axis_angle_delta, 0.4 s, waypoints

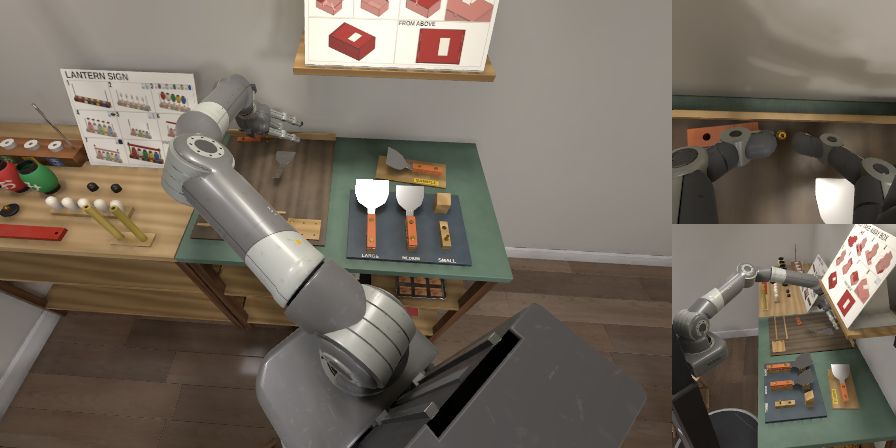R 844 -261 50, 33 -38 -86, -71 -71 5, 14, tips 0 -20 158, 30 124 157, 0 17 160, -30 124 157. Base. Head -40 56. Camera -5 111 771, 43 -36 -83, -64 -77 0

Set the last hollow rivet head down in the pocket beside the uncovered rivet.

position: -0.1 -0.1 -2.4; thumb: 0.0 0.0 0.0; index: 0.0 -0.1 0.1; middle: 0.0 0.0 0.0; ring: 0.0 0.0 0.0
